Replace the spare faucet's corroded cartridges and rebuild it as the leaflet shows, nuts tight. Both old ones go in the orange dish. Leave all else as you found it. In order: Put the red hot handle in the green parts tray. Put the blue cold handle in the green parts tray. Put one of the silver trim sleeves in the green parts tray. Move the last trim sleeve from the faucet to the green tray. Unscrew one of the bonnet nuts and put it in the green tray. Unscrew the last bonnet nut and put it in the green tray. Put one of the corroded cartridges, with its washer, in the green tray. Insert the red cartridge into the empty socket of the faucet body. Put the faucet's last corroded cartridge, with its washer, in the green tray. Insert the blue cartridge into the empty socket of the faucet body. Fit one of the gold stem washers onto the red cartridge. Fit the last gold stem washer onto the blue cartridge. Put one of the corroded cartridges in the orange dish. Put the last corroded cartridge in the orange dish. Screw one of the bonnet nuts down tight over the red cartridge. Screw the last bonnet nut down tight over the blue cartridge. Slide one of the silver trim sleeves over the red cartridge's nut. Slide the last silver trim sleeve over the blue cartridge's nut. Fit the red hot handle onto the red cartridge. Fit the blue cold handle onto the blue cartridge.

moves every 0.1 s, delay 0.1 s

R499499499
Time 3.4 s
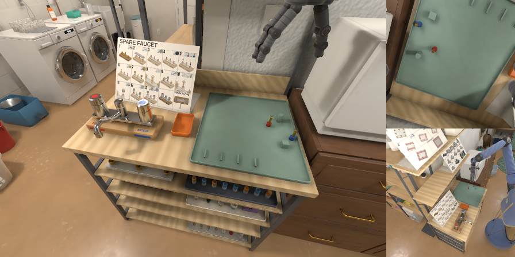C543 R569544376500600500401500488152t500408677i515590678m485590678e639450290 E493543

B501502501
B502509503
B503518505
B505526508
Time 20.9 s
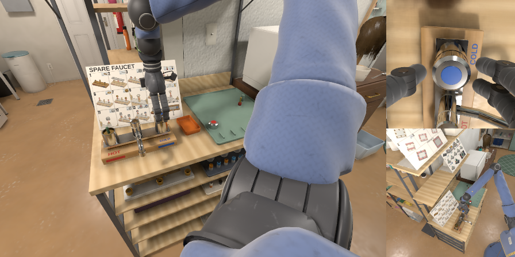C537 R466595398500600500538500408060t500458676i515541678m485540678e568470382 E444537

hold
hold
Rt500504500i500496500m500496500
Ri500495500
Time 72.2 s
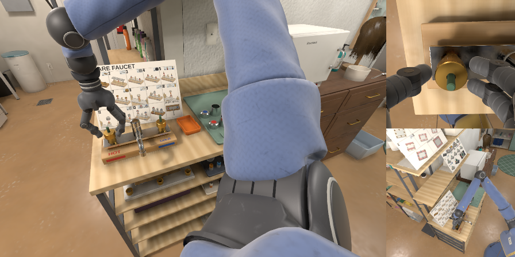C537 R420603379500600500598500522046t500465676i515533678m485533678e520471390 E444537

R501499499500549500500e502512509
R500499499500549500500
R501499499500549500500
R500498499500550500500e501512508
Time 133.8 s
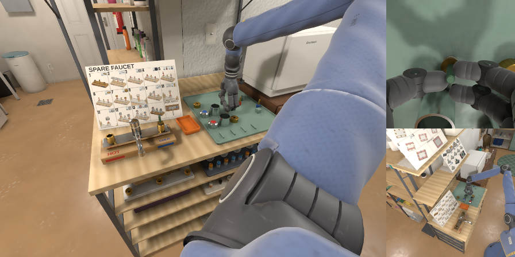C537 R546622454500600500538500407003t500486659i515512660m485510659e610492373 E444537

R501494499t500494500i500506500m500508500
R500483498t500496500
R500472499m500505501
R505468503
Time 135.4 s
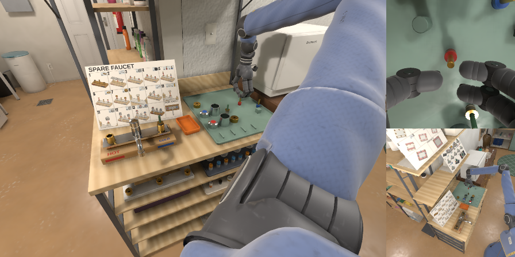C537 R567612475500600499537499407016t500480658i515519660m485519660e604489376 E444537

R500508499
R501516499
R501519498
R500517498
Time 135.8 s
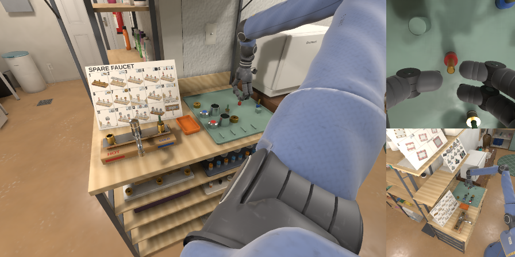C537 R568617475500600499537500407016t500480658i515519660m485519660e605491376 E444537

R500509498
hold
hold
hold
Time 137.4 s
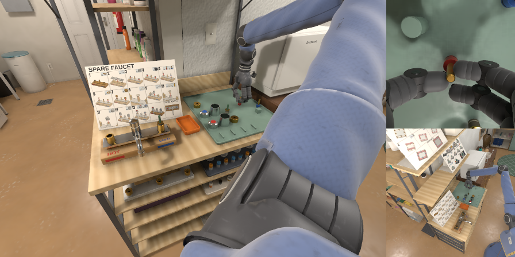C537 R568621475500600500537500407001t500487658i515512660m485509659e606494377 E444537

hold
R500496499
R500486499
R498476497
R489472493
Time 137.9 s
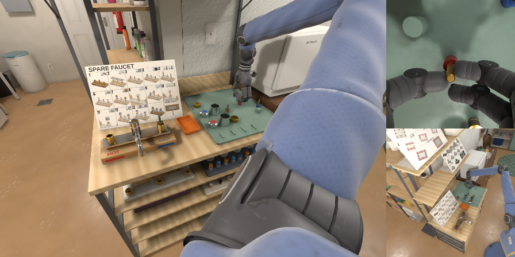C537 R567619475500600500537500407000t500487658i515512660m485508659e606493377 E444537

R477474487
R464481482
R456486478
R453490476
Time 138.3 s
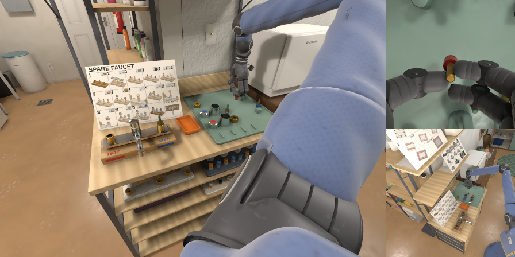C537 R561610472500600500537500407000t500487658i515512660m485508659e604487374 E444537

R453490475
R452491475
R452491475
R452491475
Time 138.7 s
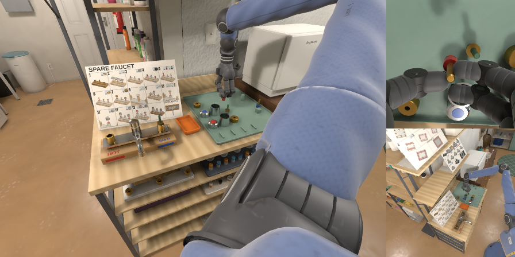C537 R538606460500600500537500407000t500487658i515512660m485508659e602486376 E444537

R453491475500499501500
R453491474
R453491474
R453491474
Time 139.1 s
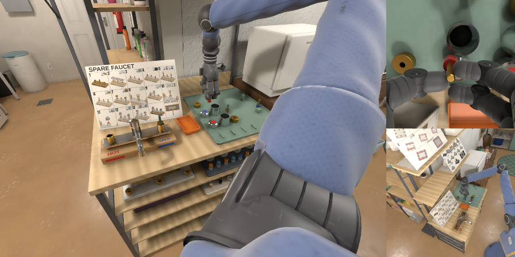C537 R517603450500600501538501407000t500487658i515512660m485508659e597485379 E444537

R454492474
R453492474
R453491473
R453491472
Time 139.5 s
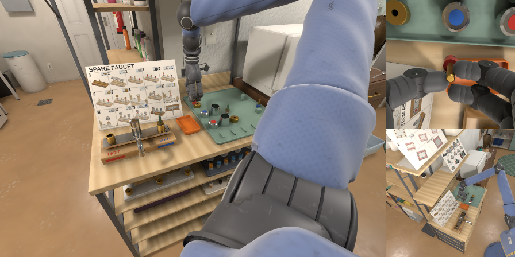C537 R497600439501600501538501407000t500487658i515512660m485508659e587483383 E444537

R454491473
R455491473499499501500
R455491472
R455491471
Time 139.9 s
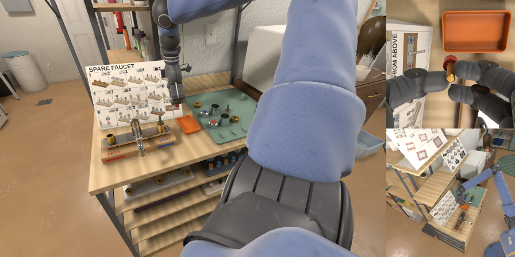C537 R477597428501600501538500408000t500487658i515512660m485508659e574477386 E444537

R455491470
R455491470
R456491470
R456491469
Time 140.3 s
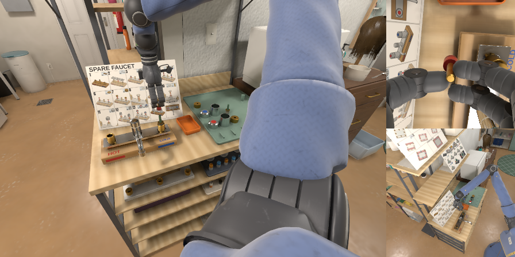C537 R458594415501600501538500408000t500487658i515512660m485508659e558471387 E444537

R456492467
R457494466
R458495465e466503506
R460496464e469510511
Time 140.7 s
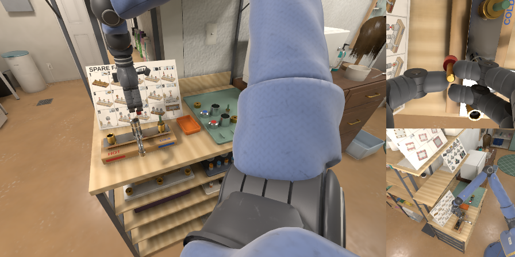C537 R439591402501600501538500408000t500487658i515512660m485508659e541465385 E444537

R463498462e470514513
R467501461e471515512
R473505462e473512508
R483510471e480515510
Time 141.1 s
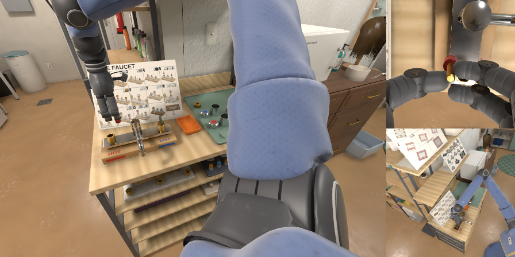C537 R423591386500600501538501408000t500487658i515512660m485508659e527469389 E444537

R492513483e490522516
R498510494e497519514
Re500509506
hold
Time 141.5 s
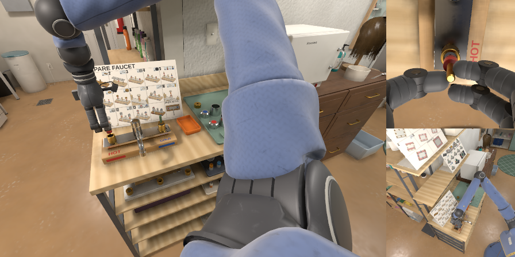C537 R418596378500600500538500408000t500487658i515512660m485508659e521474393 E444537

hold
R500498498
hold
R500500499
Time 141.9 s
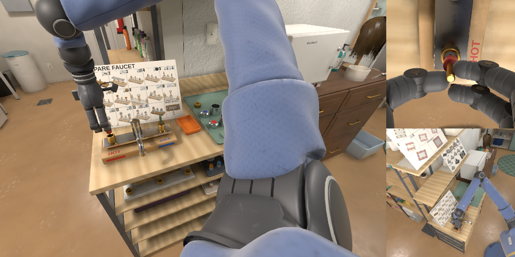C537 R418596378500600500538500408000t500487658i515512660m485508659e522474393 E444537

R500500499t500502500i500496498
R500501499
R500503499
R500504499
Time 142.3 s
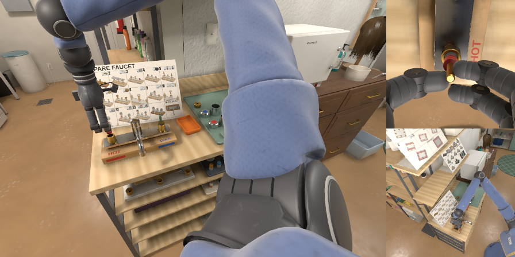C537 R418597378500600500538500408000t500487659i515512660m485508659e521475393 E444537

R501504498
R501504498
R500504498
R500504499
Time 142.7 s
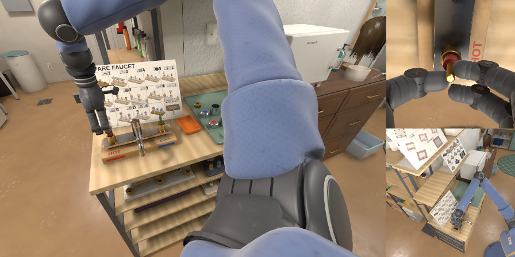C537 R418599378500600500538500408000t500487659i515512660m485508659e521476394 E444537

R500504499
R500504498
R500503498
R501502499
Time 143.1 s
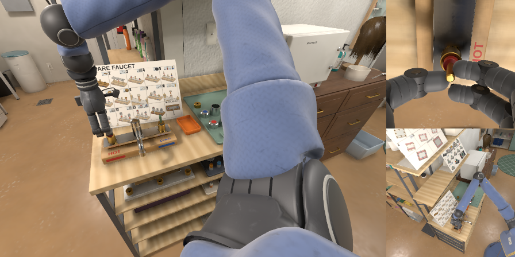C537 R418602378500600500538500408000t500487659i515512660m485508659e520477394 E444537

hold
hold
hold
Rt500501499i500498499
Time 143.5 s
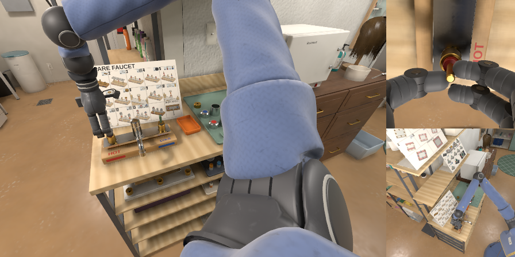C537 R418602378500600500538500408000t500487659i515512660m485508659e520477394 E444537

R500499498t500500501i500499500
Rt500498500i500502500m500502500
R500498499t500497500i500503500m500503500
R500497499t500495500i500505500m500505500
R500494499t500493500i500507500m500509500
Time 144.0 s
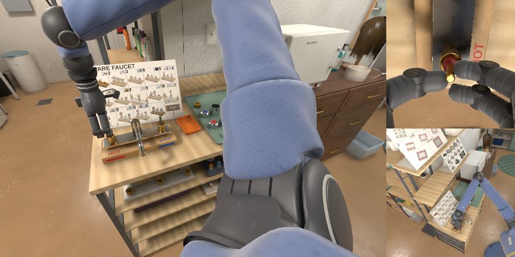C537 R418602378500600500538500408003t500485659i515513660m485509659e520477394 E444537

R501486498t500495500i500505500m500508501
R501477498e507495497
R505471500e511494496
R512471504e518494497
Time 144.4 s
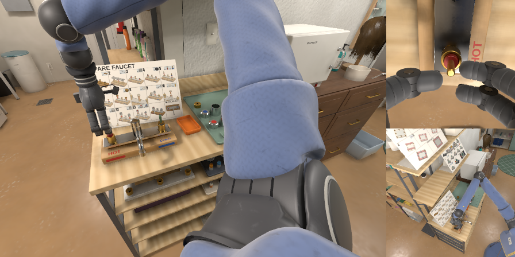C537 R418599378500600500538500408016t500479659i515519660m485517660e522475393 E444537

R526478510e530499500
R539488515e541507504
R547495518e548514506
R549498518e549517506
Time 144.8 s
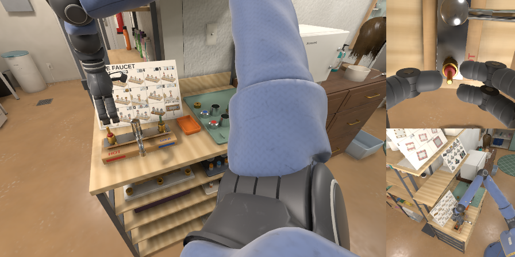C537 R426589382499600500538500408017t500479659i515519660m485518660e535474393 E444537

R549498518e548519505
R549499518e548522504
R548501518e546525504
R546504517
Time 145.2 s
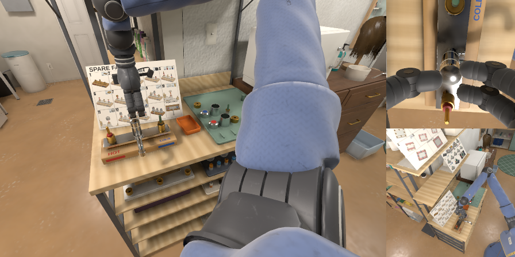C537 R446588390499600500538500408017t500479659i515519660m485518660e558482395 E444537

R534510513e529516500
R520515507e514504497
R508510502e503497497
hold
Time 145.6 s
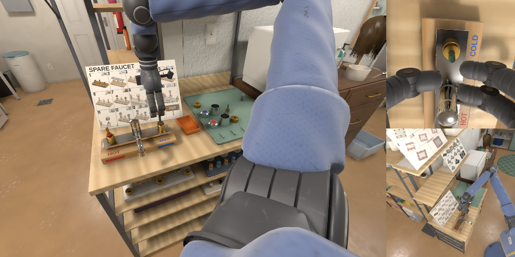C537 R463593397499600499539500408017t500479659i515519660m485518660e571490395 E444537

hold
hold
hold
R501499498500499500500
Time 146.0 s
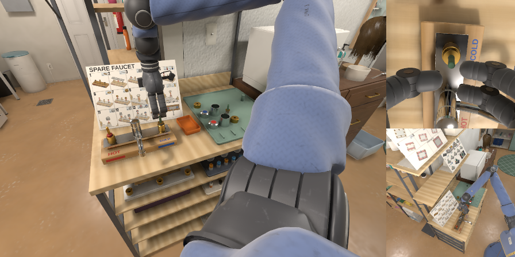C537 R464594397500600500538500408017t500479659i515519660m485518660e571489394 E444537

R500503498e500501500
R500512498e497495498
R501518498e495491496
R501518498e495490495
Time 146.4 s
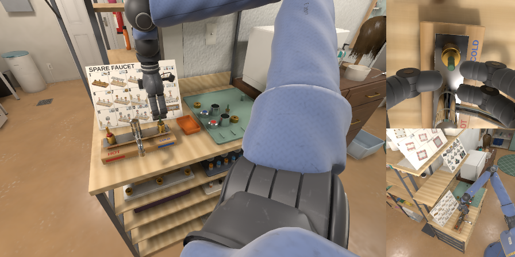C537 R464596397500600500539500408017t500479659i515519660m485518660e570487393 E444537

R501513499e496493496
R501505499
hold
hold
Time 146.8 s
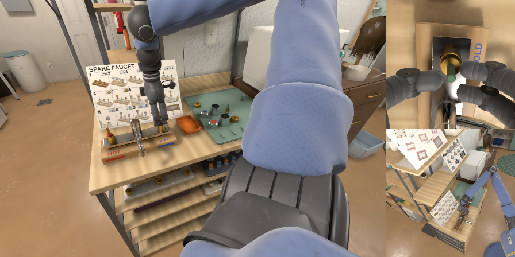C537 R464602397500600500539500408017t500479659i515519660m485518660e568482392 E444537

hold
Rt500507500i500495500m500495500
hold
Ri500495500m500495500
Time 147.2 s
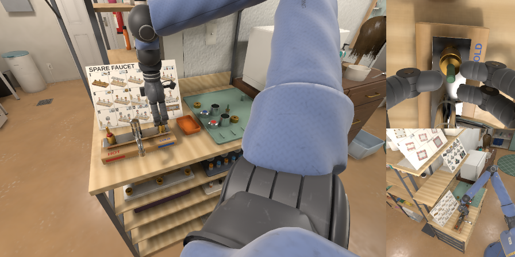C537 R464602397500600500539500408015t500480659i515518660m485518660e569483392 E444537

Rt500504500i500495500m500495500
Rt500503500i500495500m500495500
Rt500504500i500495500m500495500
Rt500500499i500499500m500500499
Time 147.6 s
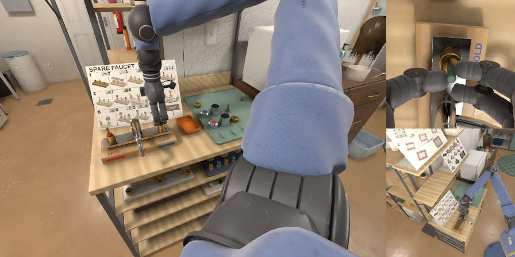C537 R464602397500600500539500408003t500487659i515513660m485512660e569483392 E444537

Rt500501498i500498498m500500499
Rm500500499
Rt500503498i500497498
Rm500499500
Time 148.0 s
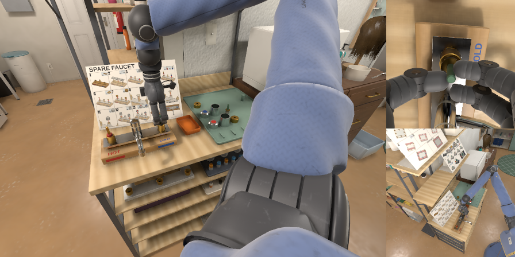C537 R464602397500600500539500408001t500487659i515512660m485510659e569483392 E444537

Rm500499500
hold
R499494498
R500487498
R501479500
R503473503e504481485
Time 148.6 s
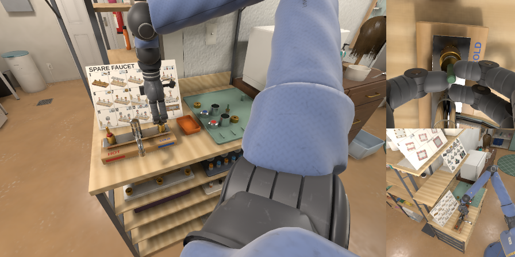C537 R464600397500600500539500408001t500487659i515512660m485509659e569482391 E444537

R509477512e506479482
R519488525e514494490
R526500536e520511500
R530507543500501500500e519514502
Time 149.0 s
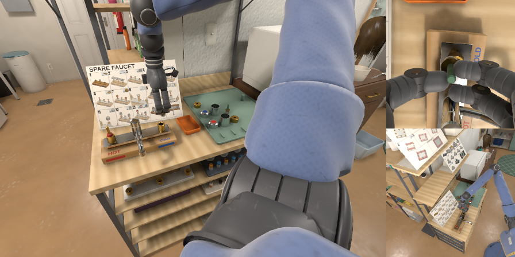C537 R469592404500600500539500408001t500487659i515512660m485509659e573475385 E444537

R531510544e511501495
R531510543e508497494
R531508542
R532510543
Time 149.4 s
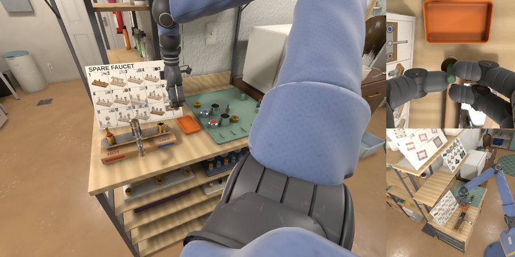C537 R481596422499600499539499408001t500487659i515512660m485509659e579477383 E444537

R532511544
R532511545501501499500
R531510544
R531509543
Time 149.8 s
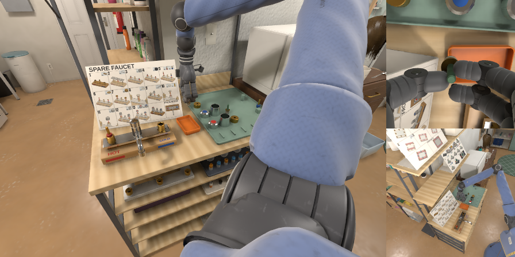C537 R493601439499600498539499408001t500487659i515512660m485509659e583482384 E444537

R531510543
R531510543
R531511543
R530513542
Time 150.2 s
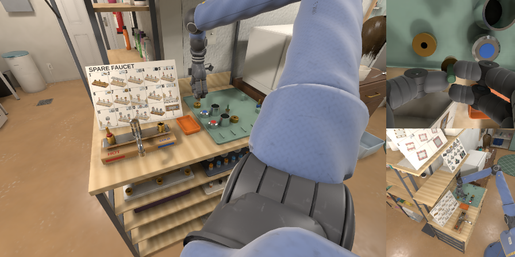C537 R506606458500600498538498408001t500487659i515512660m485509659e583485387 E444537

R525516534
R517519522502501499500
R508515510
R502506502
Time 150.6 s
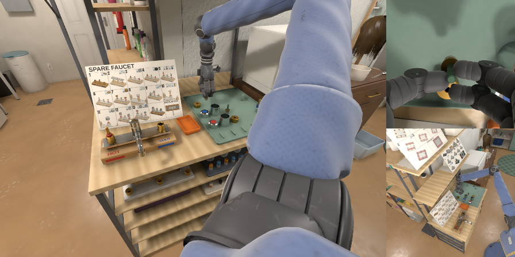C537 R518614475500600498538499407001t500487659i515512660m485509659e581490391 E444537

R500499499
hold
hold
R500506499
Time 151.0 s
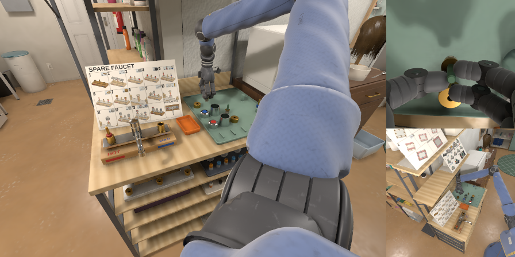C537 R519616476500600500537500407001t500487659i515512660m485509659e581491392 E444537

R501513499500500501500
R501513499
R500508499
hold
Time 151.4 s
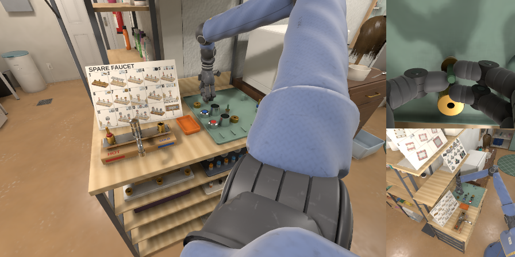C537 R519621477500600499537499407001t500487659i515512660m485509659e582494393 E444537

hold
hold
hold
R501499499t500501500
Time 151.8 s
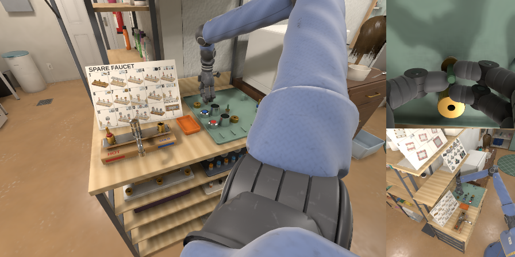C537 R519621477500600500537500407001t500487659i515512660m485509659e582495393 E444537

Ri500499500
R500499498t500499500i500501500m500501500
Rt500498500i500503500m500503500
R500497499t500496500i500504500m500504500
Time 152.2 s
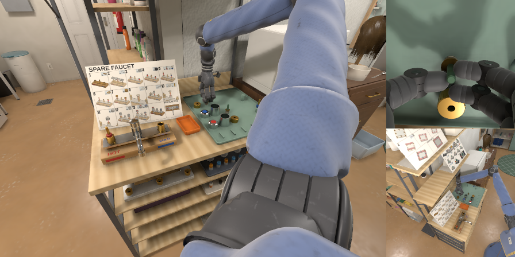C537 R519622477500600500537500407001t500487659i515513660m485509659e582495393 E444537

R500494499t500495500i500505500m500505500
R500485498500504500500t500494500i500505500m500507501
R501477498500509500500m500506501
R502473498500514500500
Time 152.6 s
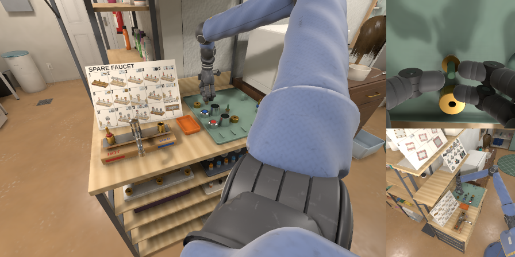C537 R519618476500600500533500406013t500481659i515518660m485515660e582494392 E444537

R505474498500517500500m500502500
R512480498500519500500
R518486497500519500500m500501500
R521492496499519500500
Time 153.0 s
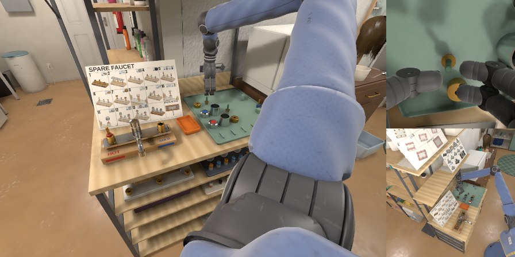C537 R522609477499600500508500400017t500479659i515519660m485518660e585492390 E444537

R521495497499519499500e507500496
R520496497500519499500e502493495
R520496496500519499500e505497495
R520497496500519500500e511506497
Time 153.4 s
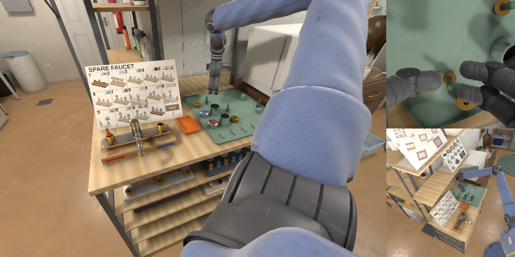C537 R531607476500600500479500402017t500479659i515519660m485519660e590491386 E444537

R520499497500518500500
R519499498500518500500
R518499497500519500500e505502498
R518498497500519499500e500493496
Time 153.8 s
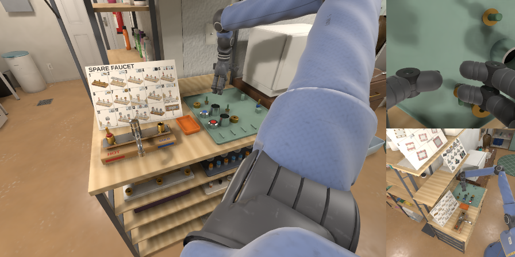C537 R539607475499600500453500412017t500479659i515519660m485519660e596493384 E444537

R518497496500519499500e502497497
R517497497500519500500
R518498497500519500500
R518498497500519500500
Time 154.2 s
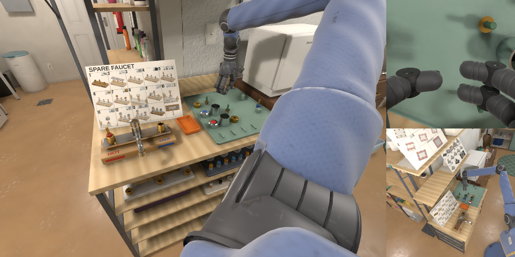C537 R547607475500600500430500429017t500479659i515519660m485519660e599491381 E444537

R517499497500519500500
R517499497500519500500e500497498
R517498497500519500500e497492497
R517497497500518500500
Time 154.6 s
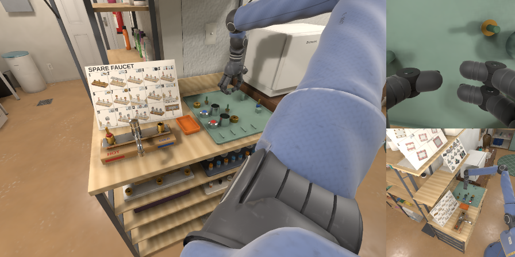C537 R554607474500600500413500452017t500479659i515519660m485519660e603491378 E444537

R517498497500518500500
R518499497500519500500
R518498498500519500500
R517497497500519500500
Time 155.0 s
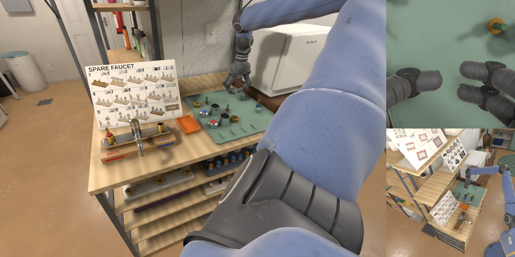C537 R562607473499600500402500478017t500479659i515519660m485519660e607491375 E444537

R517498496500519499500
R518498497500519499500e499495498
R518498497500519500500e496491498
R518497497500519500500
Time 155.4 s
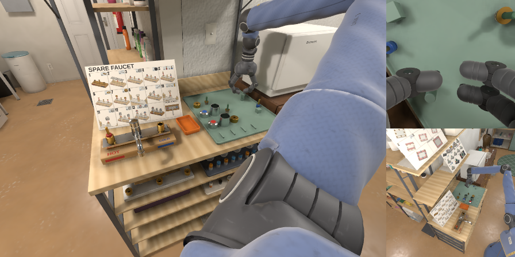C537 R569607473500600500400500507017t500479659i515519660m485519660e610491373 E444537

R519498497500518500500
R520498497500518500500
R520499497500519500500
R520498497500519500500
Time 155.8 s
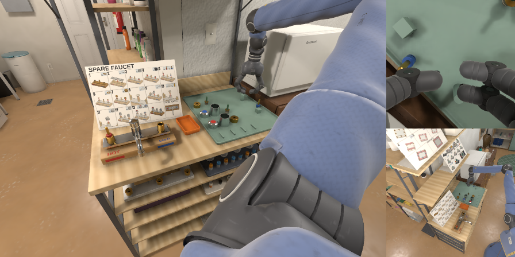C537 R577607472500600500406500534017t500479659i515519660m485519660e613491370 E444537

R520498497500519500500
R521498497500519500500
R522499496500518499500e501499499
R524501496500518499500e497493498
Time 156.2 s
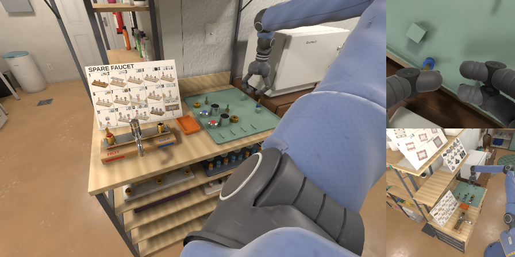C537 R586607471500600500420499559017t500479659i515519660m485519660e617493367 E444537

R524503496500519500500e501500499
R521509497500517500500
R516514498500514500500
R508510498500508500500
